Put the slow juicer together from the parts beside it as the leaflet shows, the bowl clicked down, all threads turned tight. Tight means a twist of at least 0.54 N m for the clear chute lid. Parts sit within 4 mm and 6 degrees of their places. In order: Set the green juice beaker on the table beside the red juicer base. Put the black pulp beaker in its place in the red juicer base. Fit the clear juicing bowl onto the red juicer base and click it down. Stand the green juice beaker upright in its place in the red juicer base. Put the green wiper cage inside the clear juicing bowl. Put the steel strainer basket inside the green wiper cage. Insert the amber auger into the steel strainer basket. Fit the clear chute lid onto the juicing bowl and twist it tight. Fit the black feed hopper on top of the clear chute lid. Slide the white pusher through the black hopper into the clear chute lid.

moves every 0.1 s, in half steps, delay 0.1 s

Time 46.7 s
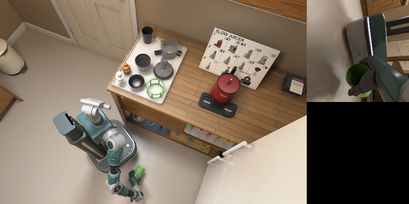C568 R461999282529577556420488559078t514502626i521596626m504594626r488593622l472595607e430905261

R502456501e502458501
R500458500e502462504
R500458500e502460504
R499456502t499521501i501485502m499491500r500498501e502458501
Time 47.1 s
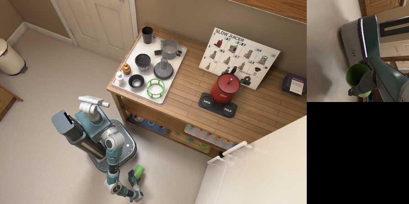C568 R461999282529577556420488559078t514502626i521596626m504594626r488593622l472595607e430897261

R499456502e502458501
R500458500r500497500e503460502
R500460500e503462502
R502460501e502462501
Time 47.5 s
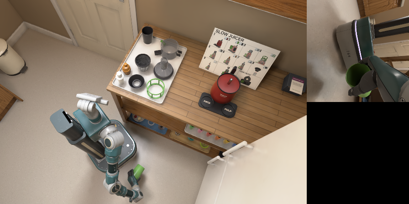C568 R461994282529577556420488559078t514502626i522596626m504594626r488593622l472595607e430890261

R499458502e500460500
R500456500e502460501
R500458500e503460502
R500458500e503460502
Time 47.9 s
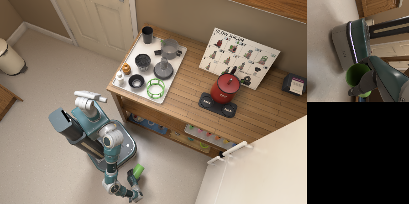C568 R461985282529577556420488559078t514502626i522596626m504594626r488593622l472595607e430881261

R499458502e502460501
R499458502e502460501
R499458502e502462501
R500458500e502460501
